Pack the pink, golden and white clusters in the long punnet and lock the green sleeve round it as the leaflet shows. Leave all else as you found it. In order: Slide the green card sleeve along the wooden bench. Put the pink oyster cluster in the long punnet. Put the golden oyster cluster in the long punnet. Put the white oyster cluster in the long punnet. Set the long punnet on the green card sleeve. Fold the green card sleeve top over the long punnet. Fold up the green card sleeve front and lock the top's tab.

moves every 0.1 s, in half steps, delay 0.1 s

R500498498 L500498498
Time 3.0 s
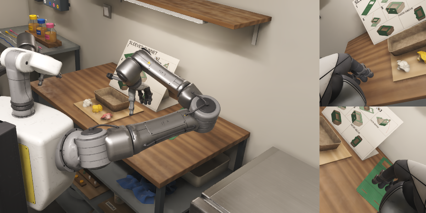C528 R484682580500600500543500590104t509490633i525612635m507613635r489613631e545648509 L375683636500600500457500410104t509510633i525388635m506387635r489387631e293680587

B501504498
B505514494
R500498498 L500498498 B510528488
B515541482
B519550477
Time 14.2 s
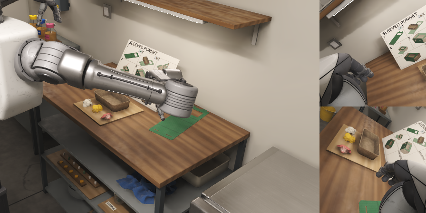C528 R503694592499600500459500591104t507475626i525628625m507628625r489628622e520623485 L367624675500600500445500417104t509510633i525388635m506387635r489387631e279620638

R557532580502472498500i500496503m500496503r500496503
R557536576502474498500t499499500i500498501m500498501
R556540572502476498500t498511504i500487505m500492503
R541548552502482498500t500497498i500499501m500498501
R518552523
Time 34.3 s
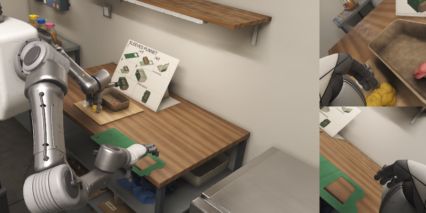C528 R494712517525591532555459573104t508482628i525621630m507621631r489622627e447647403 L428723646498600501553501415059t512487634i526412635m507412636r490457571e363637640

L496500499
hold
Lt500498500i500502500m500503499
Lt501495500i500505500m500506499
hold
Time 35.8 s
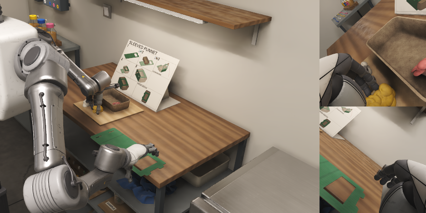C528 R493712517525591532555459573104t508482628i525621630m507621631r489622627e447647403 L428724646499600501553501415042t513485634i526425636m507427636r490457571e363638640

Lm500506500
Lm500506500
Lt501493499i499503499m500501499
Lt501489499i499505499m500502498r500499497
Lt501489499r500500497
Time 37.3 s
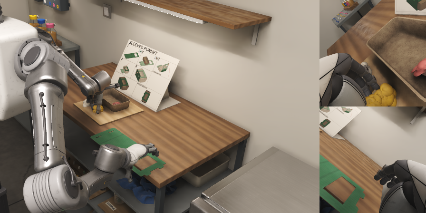C528 R494712517525591532555459573104t508482628i525621630m507621631r489622627e447647403 L428724646499600501553501415036t513482634i526426635m507433635r489455562e363637640

L496458501t500491499
L498442500t500491499
L503430508500506500500t500491499e495456517
L510430515500516500500t500491499e497448519
L516450526500526500500t500491499
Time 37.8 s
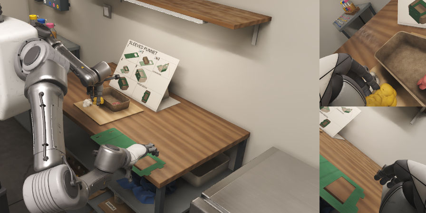C528 R493712517525591532555459573104t508482628i525621630m507621631r489622627e447647403 L428711647499600501551501414036t513481634i526426636m507433635r489454562e361631643

L524478533500534500500t500491499
L524494539500538500500t500491499
L524502539500538500500t499491499
L526504538500538498500t499491499
L526506536500538498500t499491499e495486505
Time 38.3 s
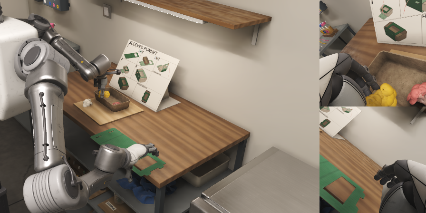C528 R494712517525591532555459573104t508482628i525621630m507621631r489622627e447647403 L435707656499600501522501402036t513481634i526427636m507433635r489454562e360623646

L526506536500538498500t499491499e495486505
L524506539502538498500t499491499e495488505
L524506537502536498500t499491499e490494504
L524504535500534498500t499491499
L519504527500528498500t499491499
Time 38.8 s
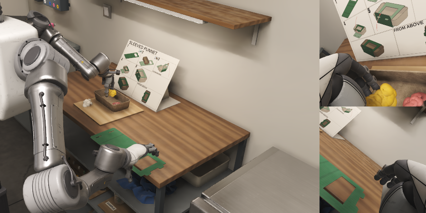C528 R494712517525591532555459573104t508482628i525621630m507621631r489622627e447647403 L442708666499600501489501401036t513481634i526427636m507433635r489454562e359620647

L511502520500520498500t499491499
L504500510500512498500t499491499
Lt499491499m500502500
Lt499491499
Lt499491499
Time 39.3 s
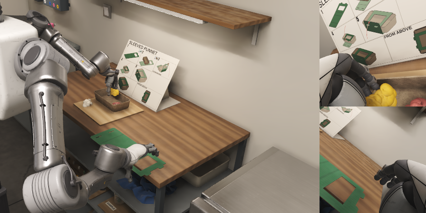C528 R494712517525591532555459573104t508482628i525621630m507621631r489622627e447647403 L445709670500600501476501403036t513481634i526427636m507433635r489454562e357620647

L498502500t499491499
L498516500502500498500t499491498
L498534500t499491498
L498544500t498491498
L500544498t498491499e514528488
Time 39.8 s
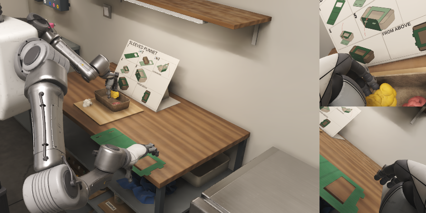C528 R493712517525591532555459573104t508482628i525621630m507621631r489622627e447647403 L445714670501600502476502403036t513481634i526427636m507433636r489454562e358623646

L498540498t498491499
L498536498t498491499
L496522499t498491499
L496508501t498491499
Lt498491499
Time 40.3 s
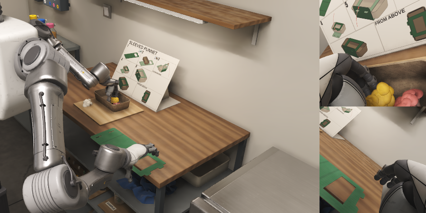C528 R494712517525591532555459573104t508482628i525621630m507621631r489622627e447647403 L445722670501600502476502403036t513481634i526426636m507432636r489454562e360629644

Lt498491499
Lt498493499i499505499
Lt499497500i500502500m500501500
L498498498t500501500i500499500m500499500
L498494498
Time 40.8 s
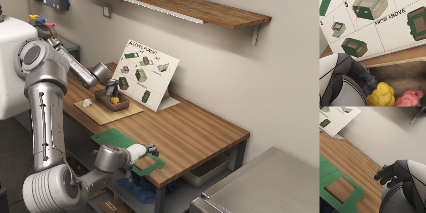C528 R494712517525591532555459573104t508482628i525621630m507621631r489622627e447647403 L445723670501600502476502403036t513482634i526426636m507432636r489454562e360630644

L498492498t500501500i500499500m500499500
L496486501t500501500i500499500m500499500
L496480501t500502500i500498500m500497500
L498464500t499505500i500493500m500492500r500501502
L498448498t499507500i500490500m500487500r500501505e498462512
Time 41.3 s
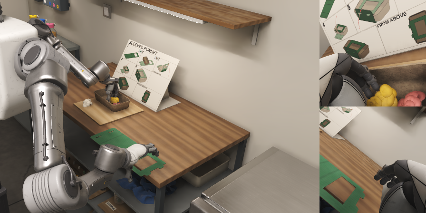C528 R494712517525591532555459573104t508482628i525621630m507621631r489622627e447647403 L445720670501600502476502403041t513484634i526423636m507429636r489454562e359628645

L489434498500512500500t499508500i499489500m500483500r500501506
L478432500500526500500t499504499m500488499r500501506
L467450499500540500500t500501499r500501505
L461474498500552500500t500498500e432464521
L457494497500558500500t500497500e434470517
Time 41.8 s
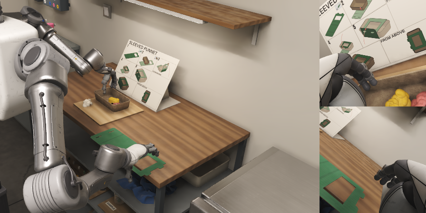C528 R493712517525591532555459573104t508482628i525621630m507621631r489622627e447647403 L441705670501600502456503410063t512491633i525411636m507412635r490457570e350617650

L455500497500558500500
L455502497498558500500t500497500
L457502497498558500500
L457502499498558500500
L455502499498558498500
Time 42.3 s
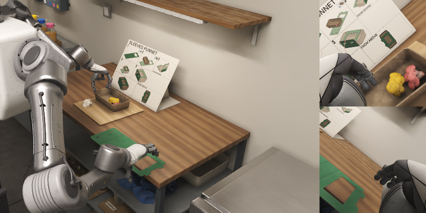C528 R493712517525591532555459573104t508482628i525621630m507621631r489622627e447647403 L430705669501600502417502444060t512487634i525411636m507411635r490457571e334610653

L455502499500558498500
L455502499500558500500
L457502499498558500500
L459502498498558500500
L459502497500558500500
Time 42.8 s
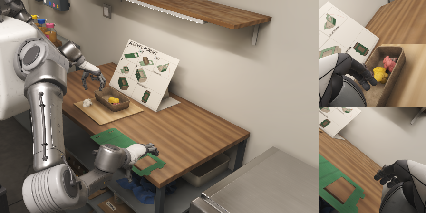C528 R493712517525591532555459573104t508482628i525621630m507621631r489622627e447647403 L420706668502600501400503493059t512487634i525411636m507411635r490457571e327602654

L459500497500556500500e520476499
Re502500502 L465500498498546502500e520488499
L473500498498534502500e518492499
L484500501498520502500
hold
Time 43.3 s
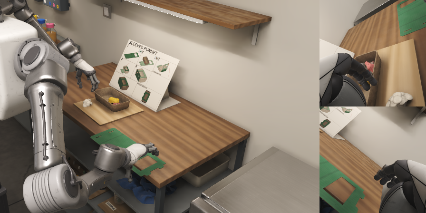C528 R493712517525591532555459573104t508482628i525621630m507621631r489622627e447647403 L412706668502600500406502533059t512487634i525411636m507411635r490457571e331596653

L500496500500502500500
hold
L497500496
L500512488
L506526477500498500500
L509540470
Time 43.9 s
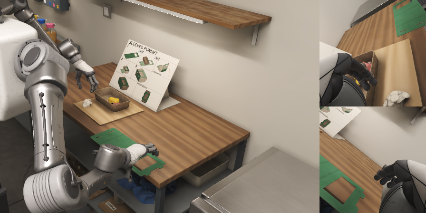C528 R493712517525591532555459573104t508482628i525621630m507621631r489622627e447647403 L411708667502600500406502534059t512487634i525411636m507411635r490457571e332597653

L508546472
L503546481
L501542492
L497540496
L498536498
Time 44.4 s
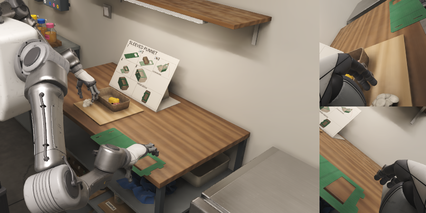C528 R493712517525591532555459573104t508482628i525621630m507621631r489622627e447647403 L413719662502600499406502534059t512487634i525411636m507411635r490457571e333607653

L500522498
hold
hold
Lt500499500m500501500
Lt501496500i500504499m500504500
Lt501495500m500505500
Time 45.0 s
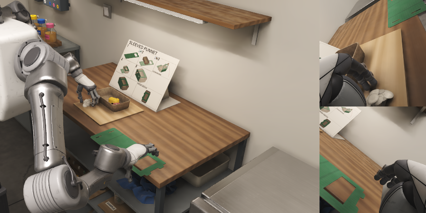C528 R493712517525591532555459573104t508482628i525621630m507621631r489622627e447647403 L413724662502600500406502534059t512487634i525411636m507411635r490457571e334612653

Li500505500m500505500
Lt501496500i500504500m500505500
Lt501496500i500504500m500505500
Li500505500m500505500
Lt500501500i500504500m500500501
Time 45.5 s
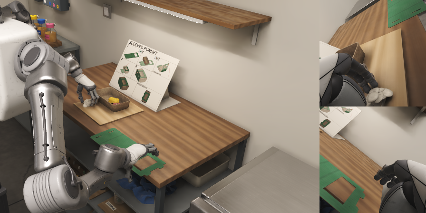C528 R493712517525591532555459573104t508482628i525621630m507621631r489622627e447647403 L413724662502600500406502534047t513482634i525418635m507419635r490457571e333612653

Li500504500m500499500
Li500501500
Lt500495500i500501500m500503499
Lt501491499i500502500m500505499r500500497
Lt501492499
Lt500492499i500504499m500504499r500500497
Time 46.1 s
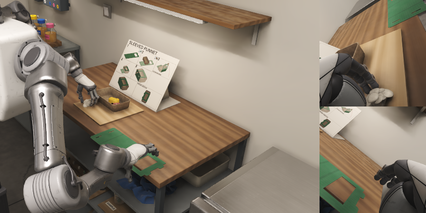C528 R493712517525591532555459573104t508482628i525621630m507621631r489622627e447647403 L413724662502600500406502534044t513481634i525421635m507420635r490457570e333612653

Lt500493499m500505499r500500497
Lt500493499r500500497
Lt500493499r500500497
Lt500493499r500499497
hold
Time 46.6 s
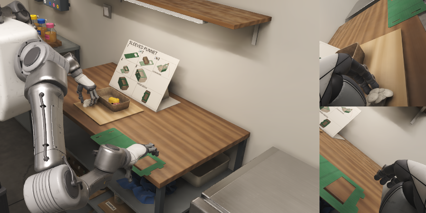C528 R493712517525591532555459573104t508482628i525621630m507621631r489622627e447647403 L413724662502600500406502534042t514480634i526423635m507422635r490457565e333612653

hold
Lt500493499r499499499
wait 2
L500496498t500493499r500499499
L500492498t500493499
L498484498t500493499
L498478500t500493499
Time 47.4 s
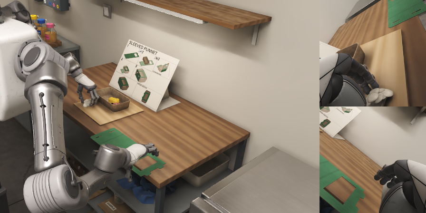C528 R493712517525591532555459573104t508482628i525621630m507621631r489622627e447647403 L414724662502600500406502534042t514480634i526423635m507422635r489454562e334611653

L498464498t500493499
L498448498t500493499
L503432504500496500500t500493499
L511428508500492500500t500493499
L528448522498482500500t500493499
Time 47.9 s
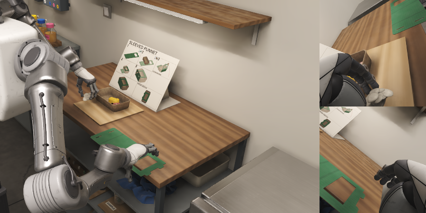C528 R493712517525591532555459573104t508482628i525621630m507621631r489622627e447647403 L414713662502600500405502533042t514480634i526423635m507422635r489454562e332602654

L547474537498474500500t500493499
L556496544500468500500t500493499
L558504545502466500500t500493499
L556508546502466500500t500493499
L553508542502468500500t500493499
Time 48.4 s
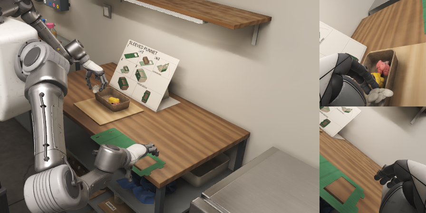C528 R494712517525591532555459573104t508482628i525621630m507621631r489622627e447647403 L425707671502600499401502510042t514480634i526423635m507422635r489454562e339599653

L542506534502474500500t500493499
L530504523502480498500t500493499
L516502514t500493499
Lt499493499
Lt499493499
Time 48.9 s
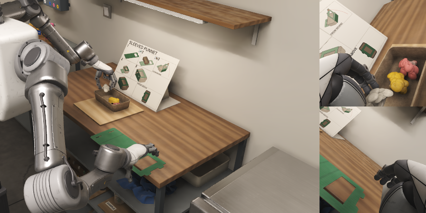C528 R494712517525591532555459573104t508482628i525621630m507621631r489622627e447647402 L436709680502600500401502490042t514480634i526423635m507422635r489454562e348603652

Lt499493499
L496502499t499493499
L494516501t499493499
L492532503500498502500t499493499
L494544501t499493499
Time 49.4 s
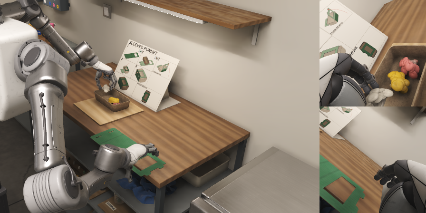C528 R493712517525591532555459573104t508482628i525621630m507621631r489622627e447647402 L435710680502600500401502490042t514480634i526423635m507422635r489454562e347605652

L496546501t499493499
L496544501t499493499
L498538498t499493499
L498524498t499493499
Lt499493499
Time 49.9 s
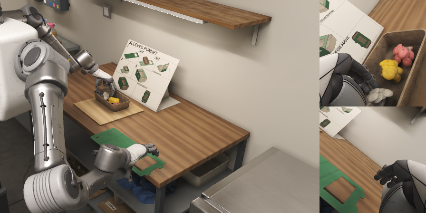C528 R493712517525591532555459573104t508482628i525621630m507621631r489622627e447647402 L435722680501600500401501489042t514480634i526423635m507422635r489454562e349615650

Lt499493499
Lt499493499
Lt499495500i500502500m500503500
L498496498t500498500i500501500m500501500
L498494498t500501500i500499500m500499500
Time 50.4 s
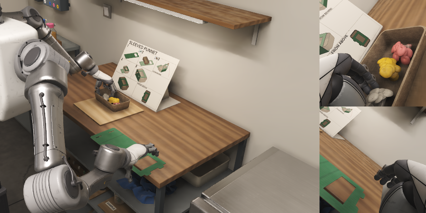C528 R493712517525591532555459573104t508482628i525621630m507621631r489622627e447647403 L435723680501600500401501489042t513480634i526422635m507421636r489454562e349616650

L498492498
L498490498t500501500i500499500m500499500
L498486498i500499500m500499500
L498478500t499503500i500494500m500494500r500501503
L498462500t499506500i500491500m500491500r500501506
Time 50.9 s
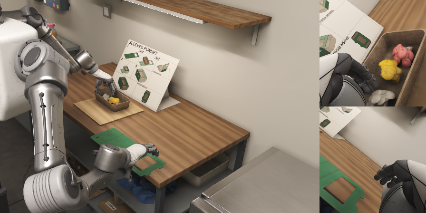C528 R493712517525591532555459573104t508482628i525621630m507621631r489622627e447647403 L435721680501600501401501489046t513482634i526421635m507420635r489454562e349615651

L500446498t499509500i500489500m500490500
L506434489500488500500t499506500r500501505
L515430479498474500500r500501504
L523448470498460500500
L530472463500450502500
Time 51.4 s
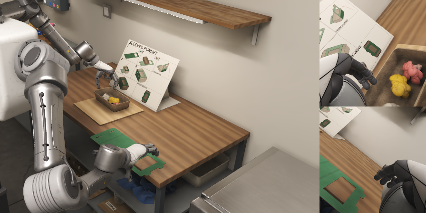C528 R493712517525591532555459573104t508482628i525621630m507621631r489622627e447647402 L437708678501600500402501480065t512490634i526409635m507409635r489456569e347603652

L532490460500446502500
L532496462500448502500
L525498470500458502500
L519496477500470500500
L508496487500484500500
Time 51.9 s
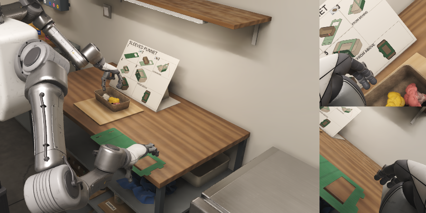C528 R494712517525591532555459573104t508482628i525621630m507621631r489622627e447647403 L445704669500600500422500438065t512490634i526409635m507409635r489456571e350604651

L499498496500494500500
hold
hold
Li500499500
Lt499505500i500491499m500496499r500501502
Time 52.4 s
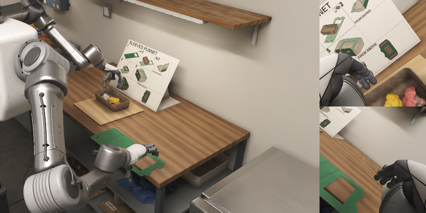C528 R493712517525591532555459573104t508482628i525621630m507621631r489622627e447647403 L446704668500600500425500434065t512490634i526409635m507409635r489456571e352605651

L498498498t497522498i500474493m500482496r500499514
Lt495537491i499462486m500466489r498473543
Lt495541482i499460479m499459482r497424545
Lt497528483i499474483m499467481r496404520
Li500487490r502429495
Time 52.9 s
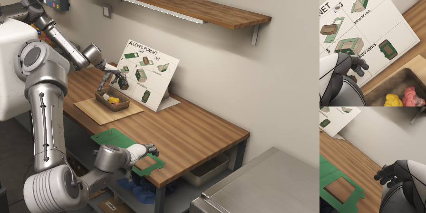C528 R494712517525591532555459573104t508482628i525621630m507621631r489622627e447647403 L446704668500600500425500434104t507524627i525371622m507376625r487430615e352605651

hold
Lt500503496m500498498r503491494
hold
Ri499499501m500498500
Rt500502502i497497502m499477500r499488502
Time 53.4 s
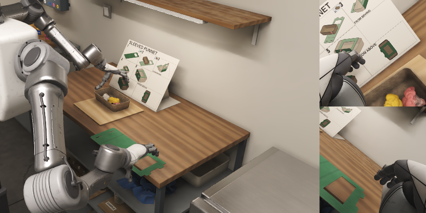C528 R494712517525591532555459573104t508482628i525621630m507621631r489622627e447647403 L446704668500600500425500434104t506539615i525358612m506358612r489357609e352605651

Rt500505504i494494504m498447488r498452497
Rt501508505i493492504m499436464r499431473
Rm501451456r502439449
Rm501479468r500469454
Ri499499500r501492472
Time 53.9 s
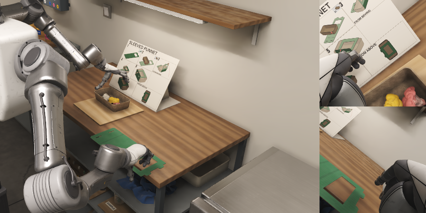C528 R494712517525591532555459573076t509489633i517612634m506550592r488546590e447647403 L446704668500600500425500434104t506539615i525358612m506358612r489357609e352605651

Rm501498493r501499490
Rt500502501i499499500m501499494r501500495 Li500501501r500501501
Rt501506501i500498500 L498512500t500498501i500504504m500503504r500505504e506508497
Rt502509501i500495500 L500536500500502500500t501494503i500508507m500507507r500508507e509526494
Rt502510500i500494499 L500552500t501492507i500510509m500510509r500510509e507546493
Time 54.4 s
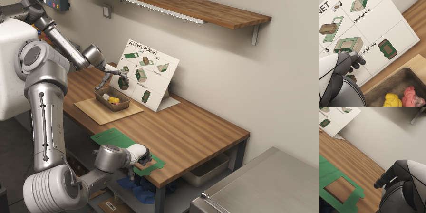C528 R493712517525591532555459573067t509493634i516605636m507547580r489543572e447647403 L446705668500600500424500434104t506538615i525360615m506359614r489360611e352605651

Ri500496498 L498554500t501490509i500511509m500511509r500511510e505550493
Rt501505499i500497498 L498548500502500498500t501488508i500511509m500511509r500511509e507546493
Rt501507499i500496499 L496546501t501488506i500511509m500511509r500511508
Rt502509496i500493496 L498530500t501491504i500505504m500510507r500506504
Rt503510493i500490493 L498514498i500505503m500505503r500505503
